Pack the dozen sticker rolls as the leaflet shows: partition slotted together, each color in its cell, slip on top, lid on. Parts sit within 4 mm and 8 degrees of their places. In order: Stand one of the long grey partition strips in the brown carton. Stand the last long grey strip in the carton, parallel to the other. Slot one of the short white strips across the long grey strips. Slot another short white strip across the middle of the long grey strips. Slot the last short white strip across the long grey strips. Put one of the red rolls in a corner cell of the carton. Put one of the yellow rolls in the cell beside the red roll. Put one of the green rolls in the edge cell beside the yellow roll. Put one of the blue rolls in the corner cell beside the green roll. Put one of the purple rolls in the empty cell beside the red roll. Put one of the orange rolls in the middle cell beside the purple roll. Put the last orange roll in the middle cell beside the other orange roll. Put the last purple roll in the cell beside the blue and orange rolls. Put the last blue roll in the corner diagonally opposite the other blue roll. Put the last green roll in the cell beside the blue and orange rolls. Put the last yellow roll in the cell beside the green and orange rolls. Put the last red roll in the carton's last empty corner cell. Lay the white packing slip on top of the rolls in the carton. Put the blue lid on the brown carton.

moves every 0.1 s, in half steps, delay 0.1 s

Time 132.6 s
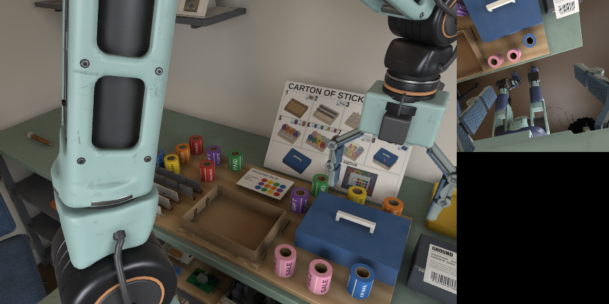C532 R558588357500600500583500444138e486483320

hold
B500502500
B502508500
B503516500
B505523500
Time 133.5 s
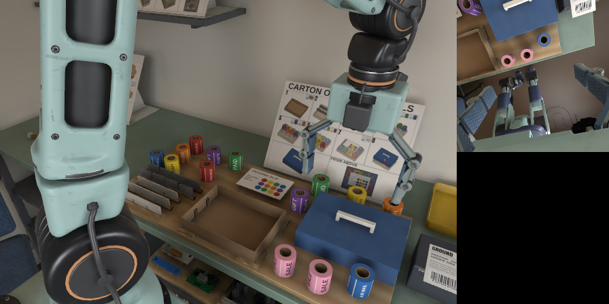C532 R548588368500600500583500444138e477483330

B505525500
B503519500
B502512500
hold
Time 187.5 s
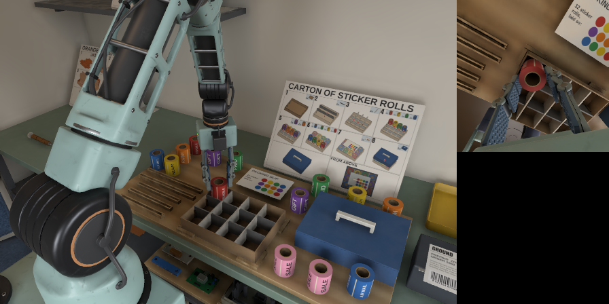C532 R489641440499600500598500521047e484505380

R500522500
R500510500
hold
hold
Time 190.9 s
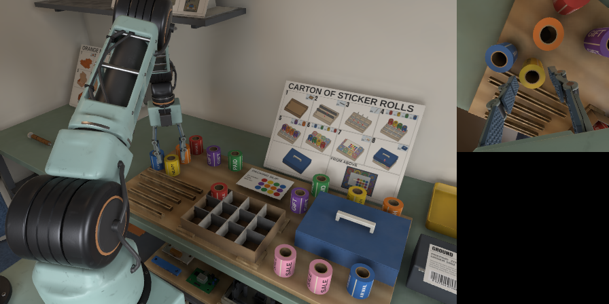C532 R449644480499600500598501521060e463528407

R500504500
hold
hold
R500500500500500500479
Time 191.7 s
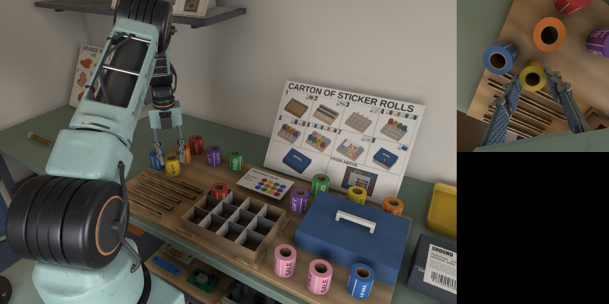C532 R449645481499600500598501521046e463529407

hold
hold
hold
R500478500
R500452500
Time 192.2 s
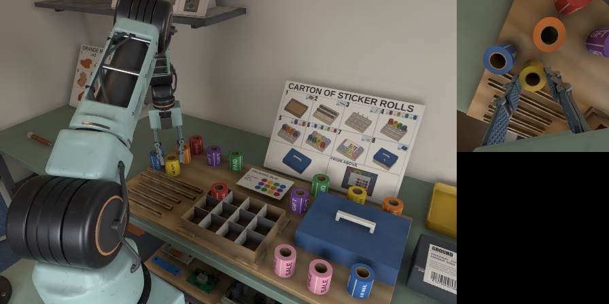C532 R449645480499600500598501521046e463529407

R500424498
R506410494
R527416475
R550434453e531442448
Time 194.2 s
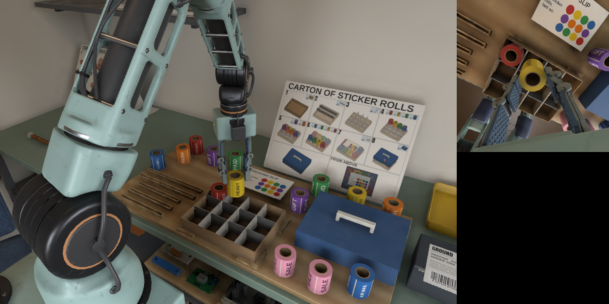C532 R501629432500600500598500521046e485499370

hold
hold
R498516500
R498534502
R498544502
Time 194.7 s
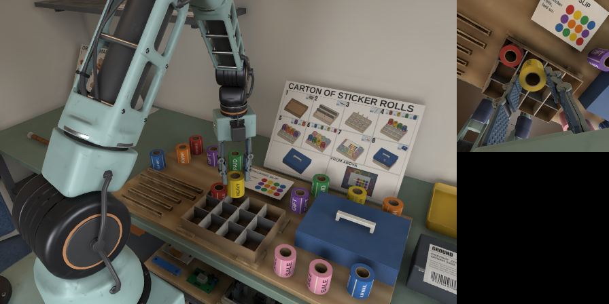C532 R501630432500600500598500521046e485499371

R500544500
R500542498
R500538500
R500530500
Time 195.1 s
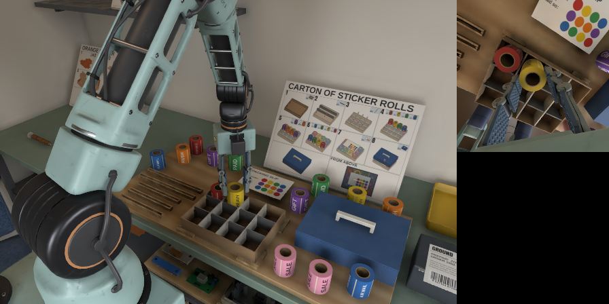C532 R501640432500600500598500521046e488504376

R500520500
hold
hold
hold
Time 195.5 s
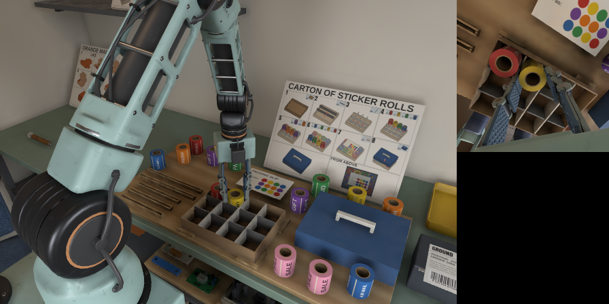C532 R501645432500600500598500521046e489506378

R500502500500500500511
hold
hold
hold
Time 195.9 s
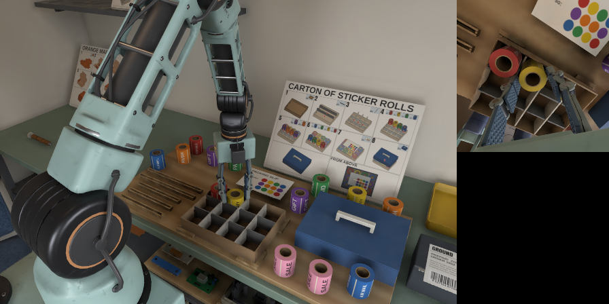C532 R501645432500600500598500521053e489506378

hold
hold
R500478500
R504456502
R522446505
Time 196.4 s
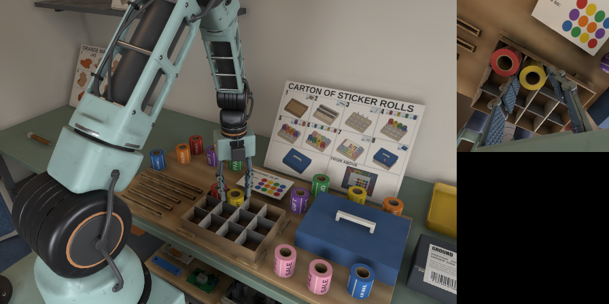C532 R501642432500600500598500521057e488505378

R545448512500500500503
R571464518500500500503
R589484523
R597498525
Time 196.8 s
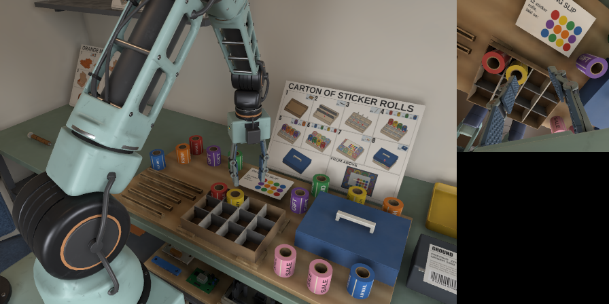C532 R512632435500600500598500521060e490503373

R599502525
R597502525
R597502525
R597502525
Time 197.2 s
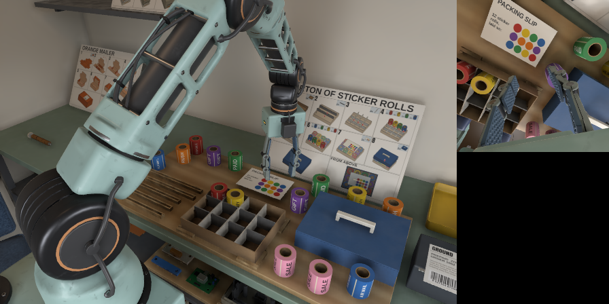C532 R534632441500600500598500522060e500512375

R595504525500500500503
R595512523
R589520521
R571524518
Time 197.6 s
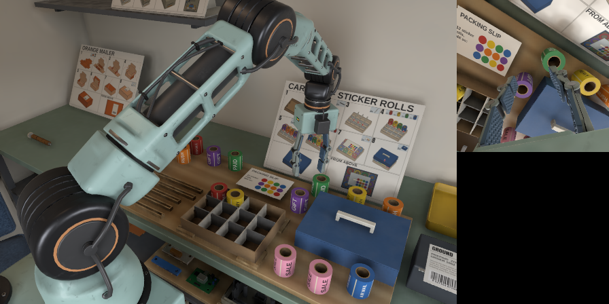C532 R555634446499600499598502522063e510526380

R547522514
R524514507
hold
hold
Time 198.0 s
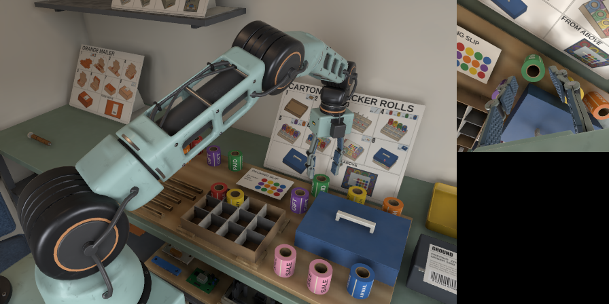C532 R564638449499600500598501522063e515538383

hold
R500514504502500498500
R500526508
R498532506
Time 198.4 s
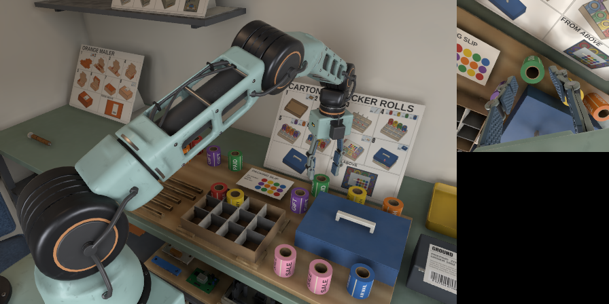C532 R564640449500600501598500522063e515538383

R500530502502500500493
R500522500
R500510500
hold
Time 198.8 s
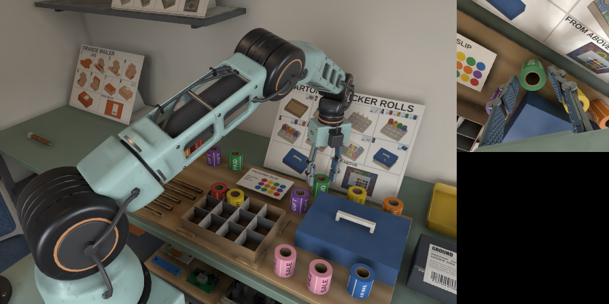C532 R564645450500600501598500522056e515541384

R500502500
R500500500500500500479
hold
hold
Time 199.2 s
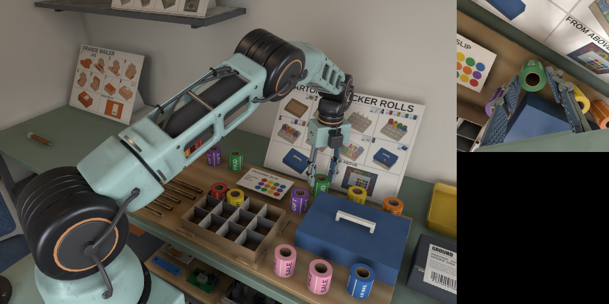C532 R564645450500600501598500522048e515542384

hold
hold
hold
R500478500
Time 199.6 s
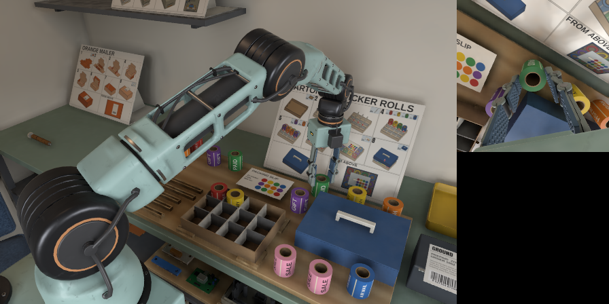C532 R564645450500600501598500522047e515541384

R500454500
R498426500
R492410496498500500500
R469414486
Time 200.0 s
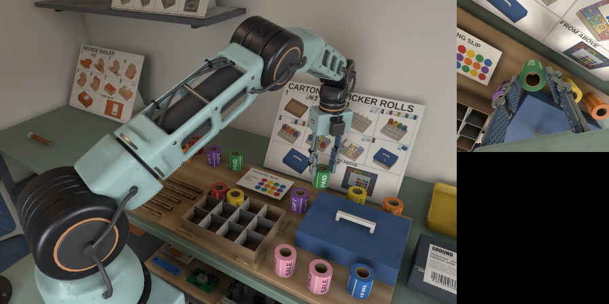C532 R564634450500600502598499522047e514536383

R442434473e472416461
R422462462
R412484457
R405498455
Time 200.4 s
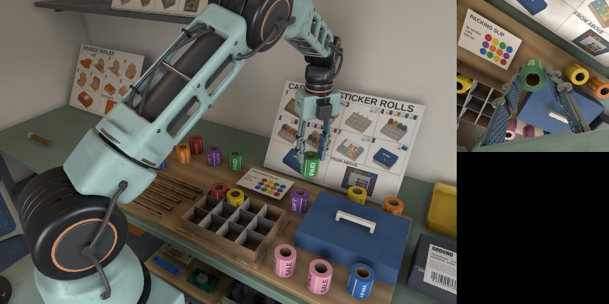C532 R550622443501600501598499522047e508519375

R408500457
R408500457
R408500457
R408504457
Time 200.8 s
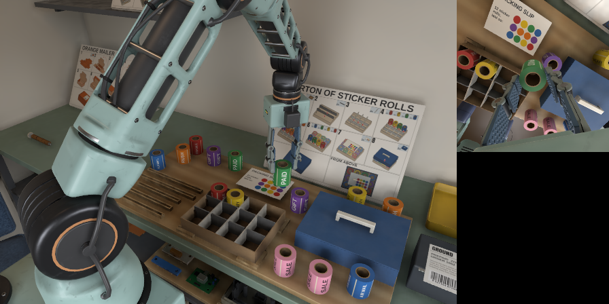C532 R530622433501600501598499522047e497505368

R414512458
R436524469
R463530482
R484526493
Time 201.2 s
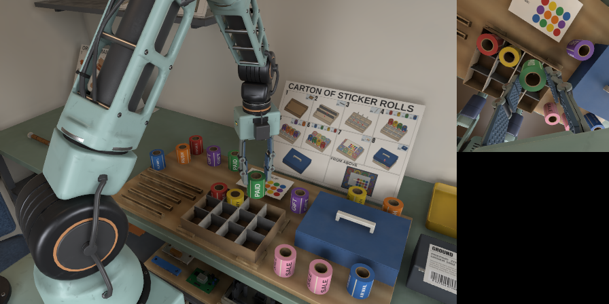C532 R513625425501600501598499522047e489497364

R496518498
R500508500500500502500
hold
hold
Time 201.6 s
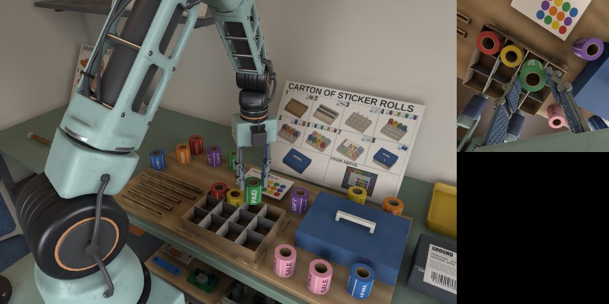C532 R512629425500600500598500522047e490498365

R502514502
R502532504
R502544502
R500544500
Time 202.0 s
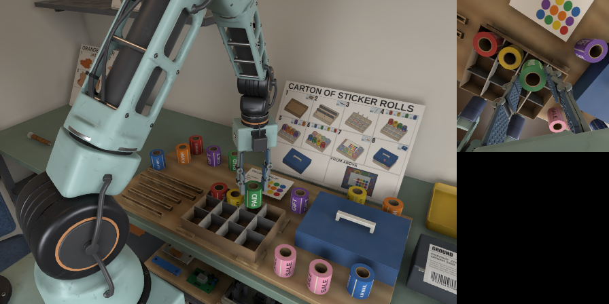C532 R513634425499600500598501522047e491500367

R500542500
R500540500
R500530500
R500520500
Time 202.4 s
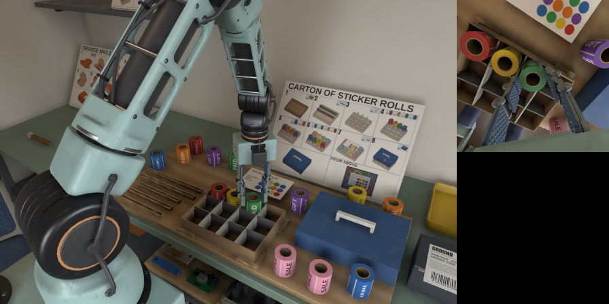C532 R513643425499600500598501522047e494505372

hold
hold
hold
R500500500500500500510
hold
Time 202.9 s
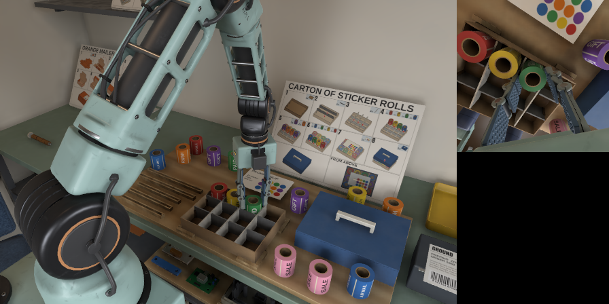C532 R513644425500600501598500522047e495506373

hold
hold
hold
hold
R500480500
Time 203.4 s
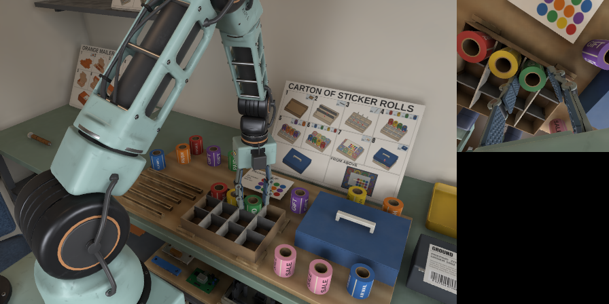C532 R513644425500600501598500522057e495506373

R502458498
R517444481
R536446460
R553466441
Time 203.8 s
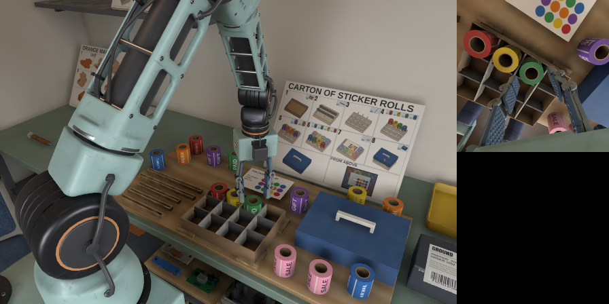C532 R514637424500600501598500522057e493502368

R564488429500500500503
R570498422
R570500422
R568500422
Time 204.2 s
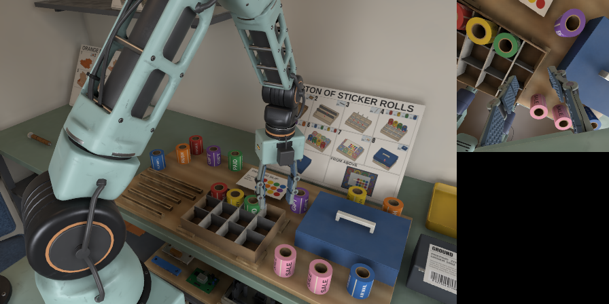C532 R528632409500600501598500522060e496498357

R570500422
R570500420498500500500
R570500422
R570502424
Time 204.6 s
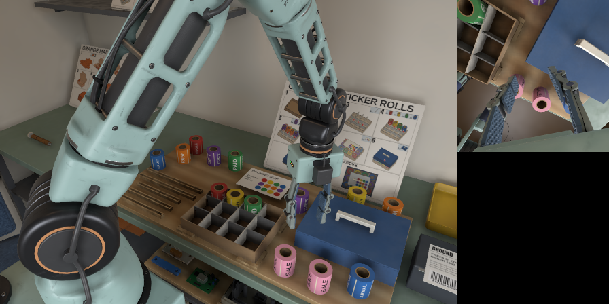C532 R543632392499600501598500522060e501499348

R570504422
R568510424
R562518429
R549524445
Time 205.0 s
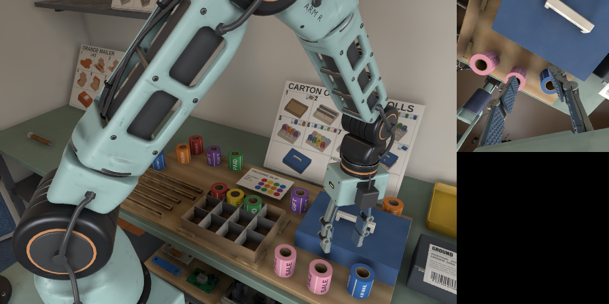C532 R558633375499600501598501522060e507502339

R534524462
R519514481
hold
hold
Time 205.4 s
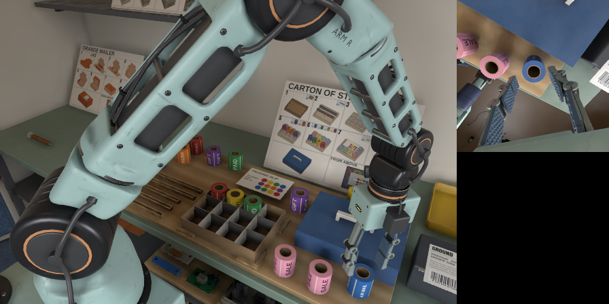C532 R566638367499600501598500522060e513506336

hold
R500514504
R500528506498500498500
R500534504
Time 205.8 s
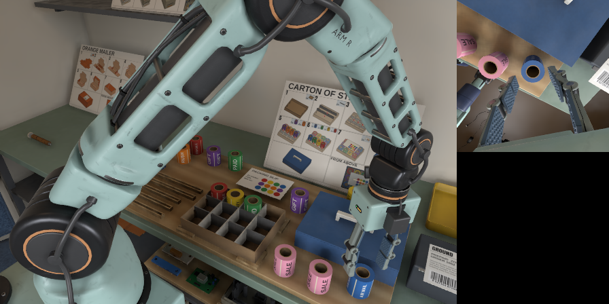C532 R567638367500600501598500522060e513506336

R500530502500500498496
R500522500
R500512500
hold
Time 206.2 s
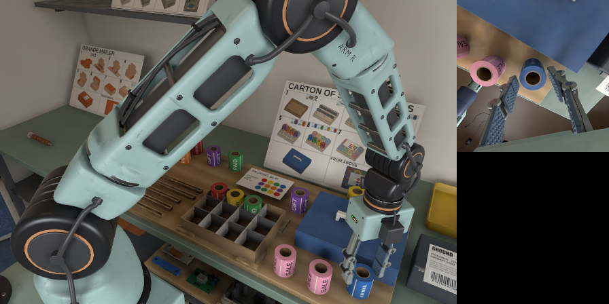C532 R567645367501600500598499522056e516509338

hold
R500500500500500500479
hold
hold
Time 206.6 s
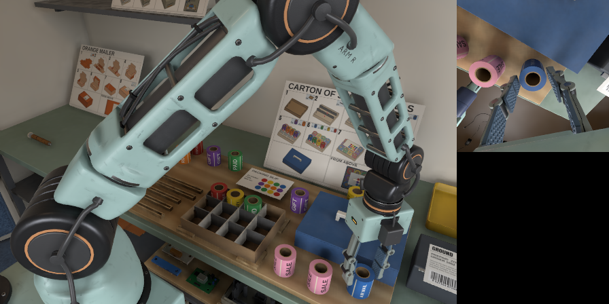C532 R567645367501600500598499522050e516510338

hold
hold
hold
R500476500
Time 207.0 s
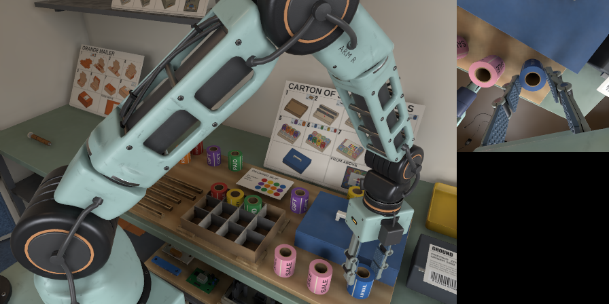C532 R567645367501600500598499522047e516510338

R498448502
R496418504e463464480
R492404508e453458482
R472416534500500502500
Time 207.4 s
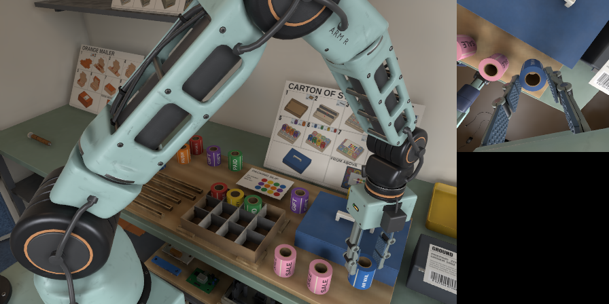C532 R566635368501600500598499522047e511504336

R451442561
R436470579
R430490584
R430500584
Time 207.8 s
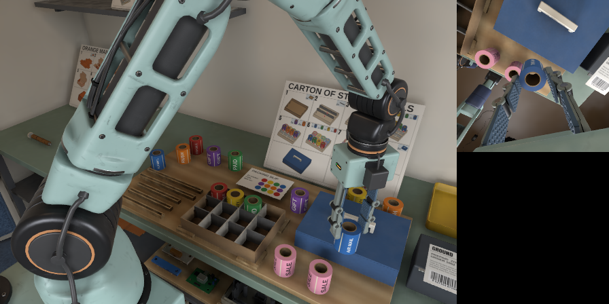C532 R557622379501600500598499522047e501497339

R430500584
R430500584
R428500586
R428504586502500502500
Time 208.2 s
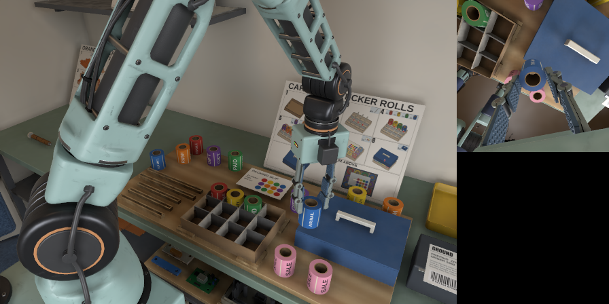C532 R541622398501600500598499522047e496495348

R432510582
R445522565
R462532544
R481528523
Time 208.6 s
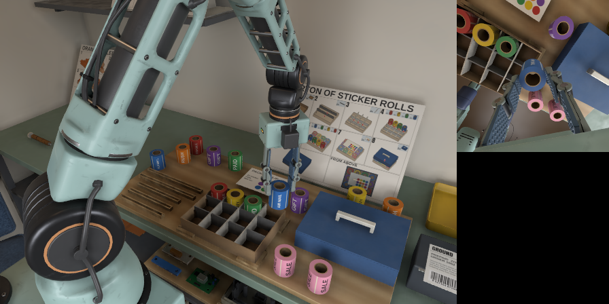C532 R526624415500600500598500522047e493497357

R494518506
R500508500
hold
hold
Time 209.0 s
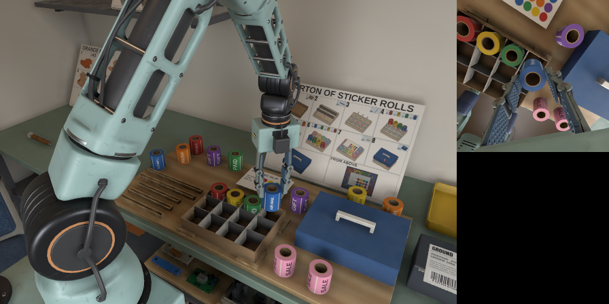C532 R524629417500600500598500522047e494499360

hold
R500516500
R500534500
R502544500
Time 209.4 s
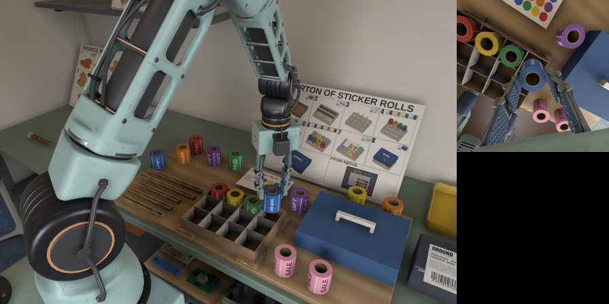C532 R524631417500600500598500522047e495500361

R502544500
R500542500
R498540500
R500530500
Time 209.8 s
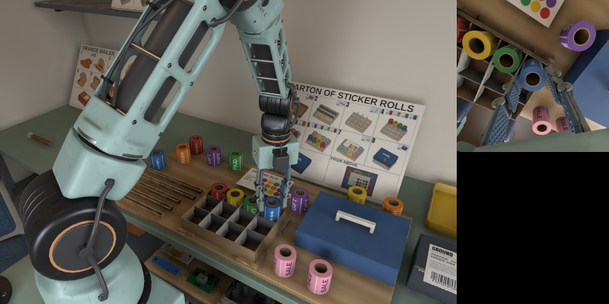C532 R524641418500600500598500522047e499504365

R500520500
hold
R500502500
hold
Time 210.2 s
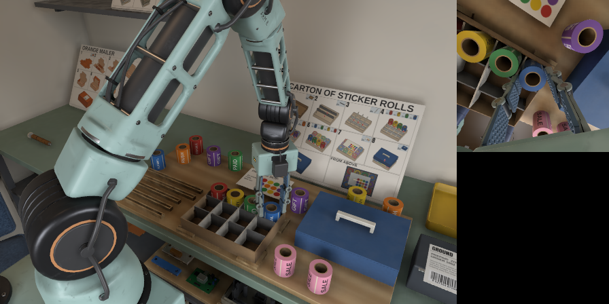C532 R524644418500600500598500522047e500507367

hold
R500502500500500500510
hold
hold
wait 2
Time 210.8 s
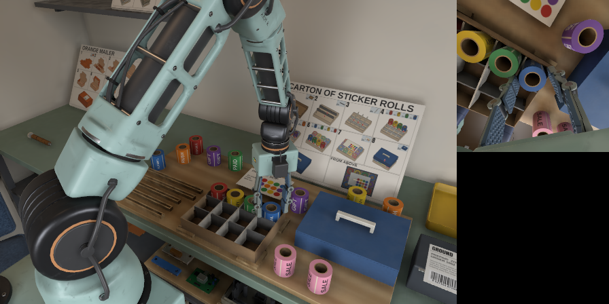C532 R524645418500600500598500521057e500507367

hold
R500476500
R498452504
R485442527
R471448556
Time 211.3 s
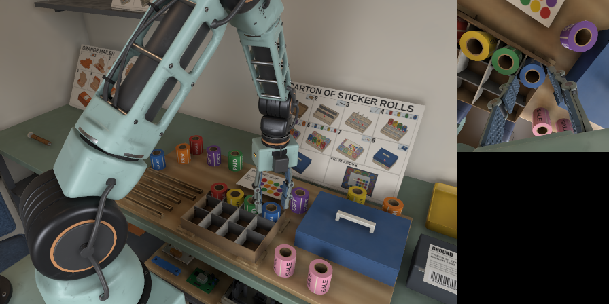C532 R524640418500600501598500522057e498504365

R458468580
R451488593500500500503
R447500599500500500503
R447500599e491534557
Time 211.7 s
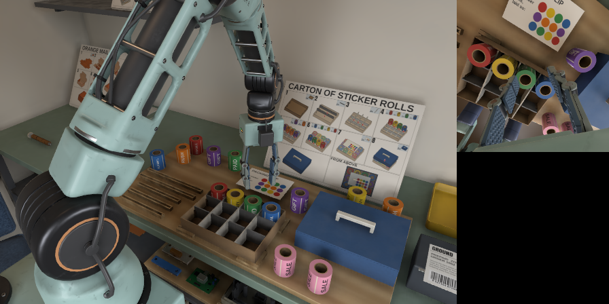C532 R516632433500600500598500522058e493504371

R447500599
R449500597
R447500599
R447500599
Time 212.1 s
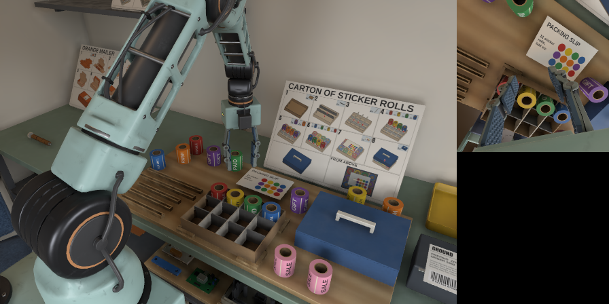C532 R504632455500600500598500522060e490512384

R449502599
R449504597
R449510597
R451518593
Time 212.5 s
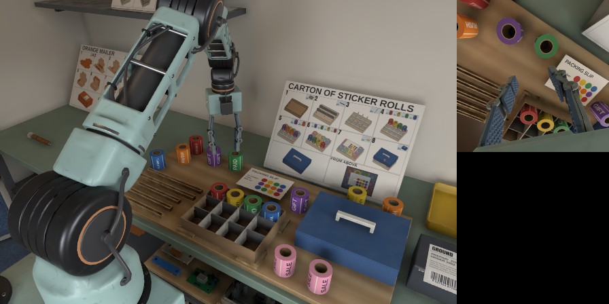C532 R492632477500600500598500522060e484524398

R460524574
R473524552
R487516525
hold
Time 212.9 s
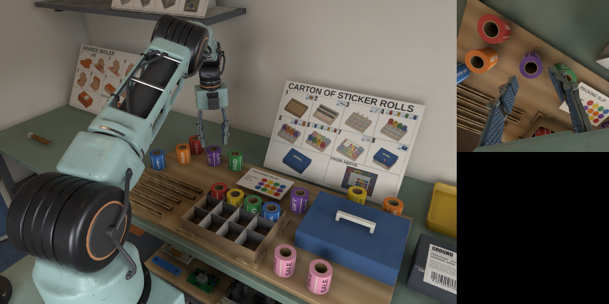C532 R484636492500600499598501522060e477541409

hold
hold
hold
hold
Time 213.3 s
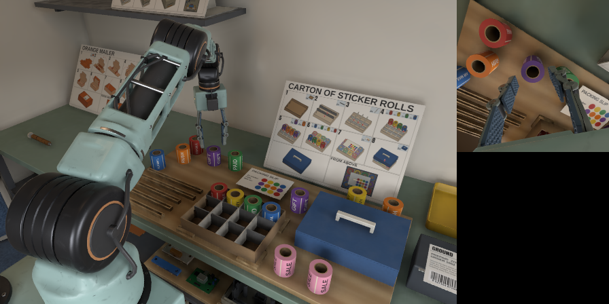C532 R483637493500600500598500522060e477541410

R502512502
R502528502502502502500
R500536502
R500530500500500500496
